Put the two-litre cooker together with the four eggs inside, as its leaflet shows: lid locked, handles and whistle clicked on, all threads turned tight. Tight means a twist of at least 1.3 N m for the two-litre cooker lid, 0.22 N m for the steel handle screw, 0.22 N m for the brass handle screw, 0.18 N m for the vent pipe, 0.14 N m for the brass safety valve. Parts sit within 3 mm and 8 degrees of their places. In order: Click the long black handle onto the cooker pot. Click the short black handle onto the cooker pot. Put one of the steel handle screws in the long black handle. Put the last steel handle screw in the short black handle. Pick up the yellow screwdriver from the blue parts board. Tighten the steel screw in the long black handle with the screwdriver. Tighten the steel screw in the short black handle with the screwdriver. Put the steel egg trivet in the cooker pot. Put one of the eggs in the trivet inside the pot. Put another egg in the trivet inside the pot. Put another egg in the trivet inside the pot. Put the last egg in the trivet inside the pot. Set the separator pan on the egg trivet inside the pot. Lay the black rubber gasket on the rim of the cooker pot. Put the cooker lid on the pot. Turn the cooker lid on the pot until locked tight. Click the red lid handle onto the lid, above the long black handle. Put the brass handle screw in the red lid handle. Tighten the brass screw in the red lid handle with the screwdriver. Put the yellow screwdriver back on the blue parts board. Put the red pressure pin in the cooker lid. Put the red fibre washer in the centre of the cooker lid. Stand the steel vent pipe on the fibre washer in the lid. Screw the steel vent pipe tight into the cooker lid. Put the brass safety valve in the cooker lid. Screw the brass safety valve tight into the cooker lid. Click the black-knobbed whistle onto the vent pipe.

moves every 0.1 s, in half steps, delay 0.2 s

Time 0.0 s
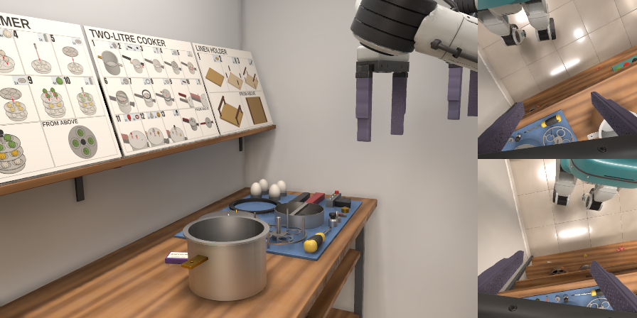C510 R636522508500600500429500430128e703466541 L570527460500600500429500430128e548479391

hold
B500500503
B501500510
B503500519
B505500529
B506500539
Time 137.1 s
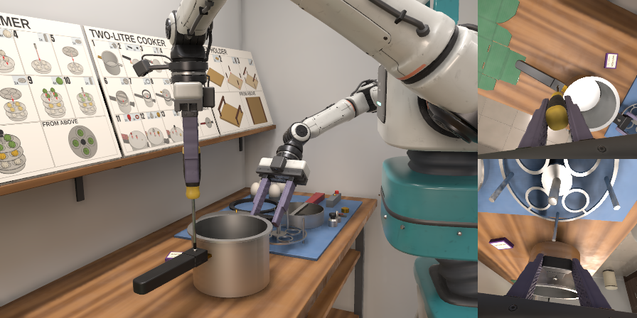C510 R511582495462571441584500445053e600509568 L476542441499600500503500600029e505461372

L500508500500616500500e487524492
L500508502500614500500e487526492
L498508500502614498500e487528492
L498508500502616498500e487528492
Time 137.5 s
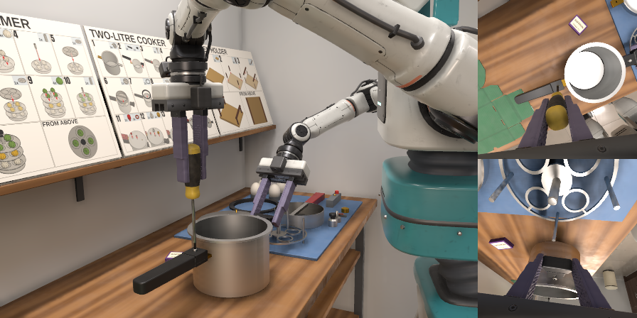C510 R511582495462571441584500445053e600509568 L476542441499600500578501563029e502467370

L500508502502616498500e487526494
L500508502500616500500
L500508502500616500500
L500508500502616498500
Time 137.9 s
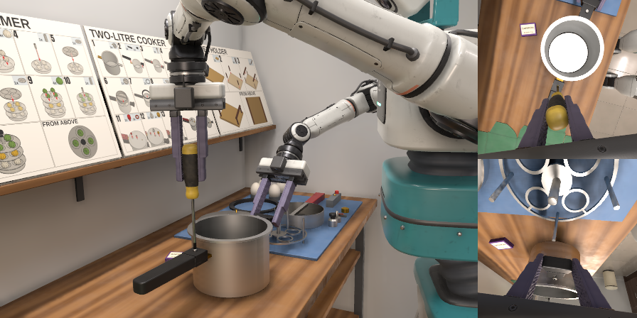C510 R511582495462571441584500445053e600509568 L476542441499600500598501482029e499471369

L500508500502614498500
L500508502500614498500e493520495
L502508502500616498500e494516499
L502508502500616500500e494520497
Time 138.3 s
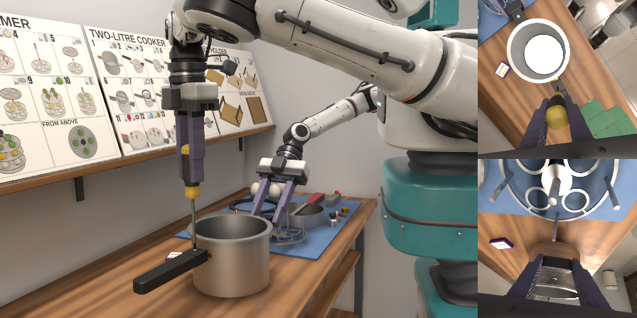C510 R511582495462571441584500445053e600509568 L476542441500600500551501414029e497476369

L502508500502616498500e492522499
L500508500500616498500e494520497
L502508500500616498500e494520497
L502508500500608500500e494520499
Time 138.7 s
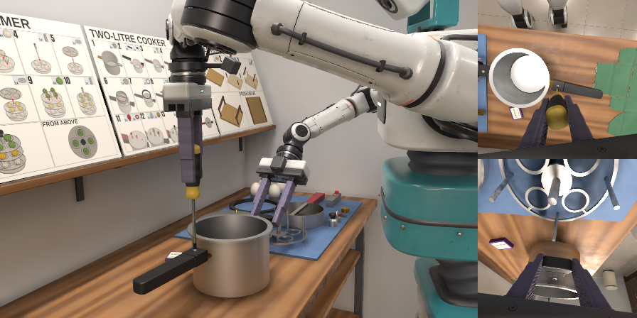C510 R511582495462571441584500445053e600509568 L476542441500600500467500406029e496480369

L502508500502568500500e495514497
L500506500
L500490500500500498500
L500476500500484498500
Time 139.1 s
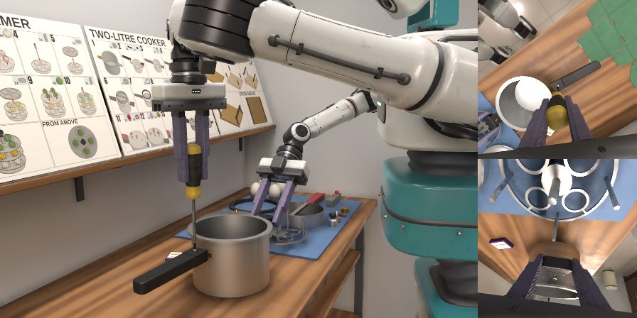C510 R511582495462571441584500445053e600509568 L476542441499600500419500442029e495482368

L500470500502448500500
L500484500500414500500
L498494500500400500500e506480503
L498500500500398498500
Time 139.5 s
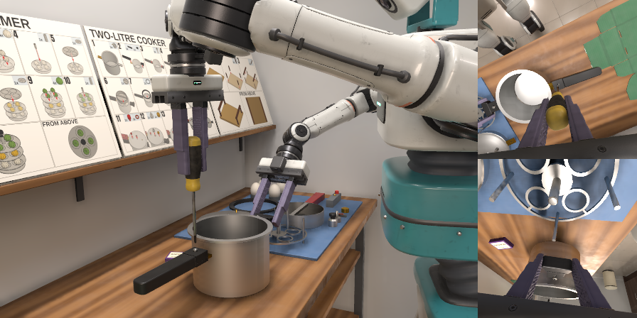C510 R511582495462571441584500446053e600509568 L476538441500600501437501422029e495480368

L498500500500396500500
L500500500500396500500
L500498500500396500500e508480499
L498500498500404500500
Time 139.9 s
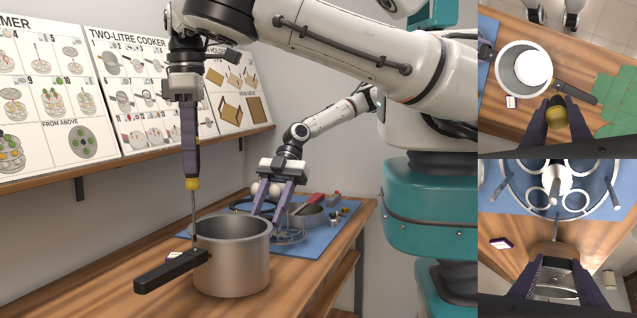C510 R511582495462571441584500446053e600509568 L476538441500600500510500400029e497477369

L498500498500440500500
L500500500502478500500
hold
hold
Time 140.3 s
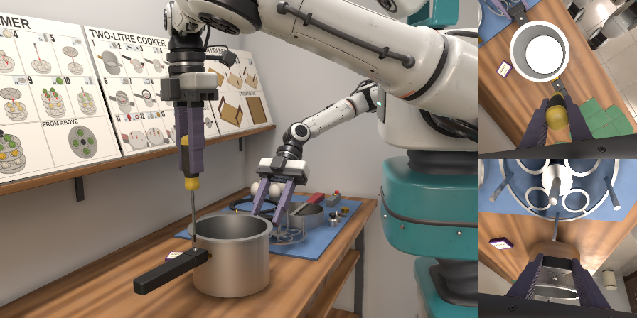C510 R511582495462571441584500446053e600509568 L476538441500600500561500421029e498474369

L500502500
L500504500
L498510498498500500500
L498514498
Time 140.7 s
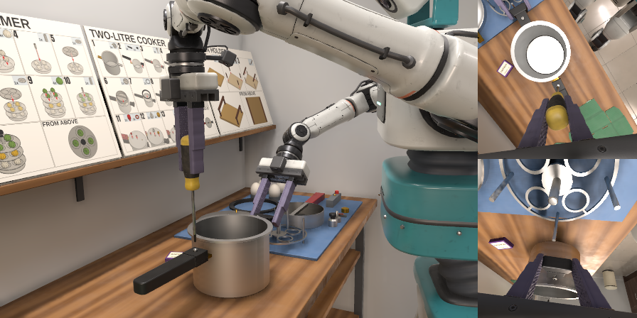C510 R511582495462571441584500446053e600509568 L476538441500600501562501421029e498474369

L500518500
L500518500
L500514498
L498510500
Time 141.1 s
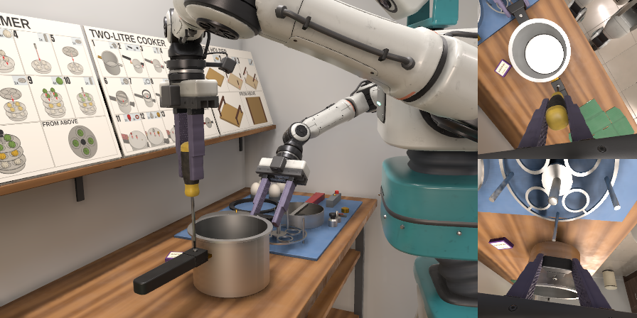C510 R511582495462571441584500446053e600509568 L476542441500600500562500421029e497475369

hold
hold
L500510500500516500500
L500510500500528500500
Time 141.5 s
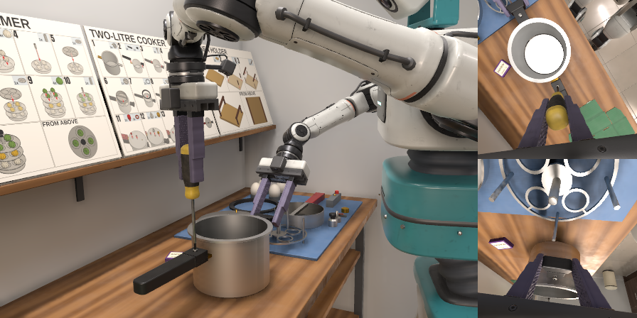C510 R511582495462571441584500445053e600509568 L476542441500600500562500421029e497476369

L500510500500520500500
hold
hold
L500510498500506500500
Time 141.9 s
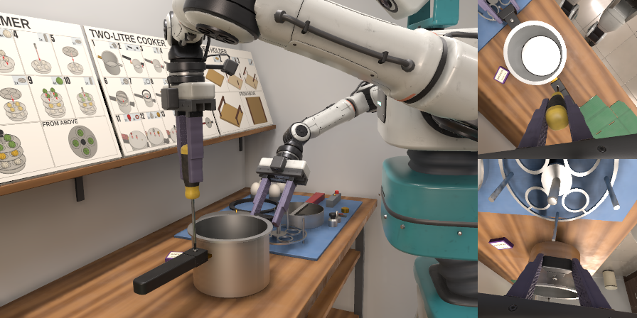C510 R512582495462571441584500445053e600509568 L476542441500600500552500414029e497477369

L500510498500510500500
L500510500500512500500
L500510500498512500500
L500510500498512500500
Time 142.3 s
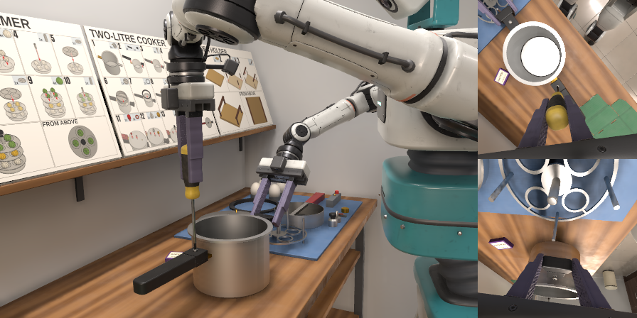C510 R512582495462571441584500445053e600509568 L476542441500600500548500412029e497477369

L500510500500512500500
L498510498500512500500
L498510500500512498500
L500510500498512500500
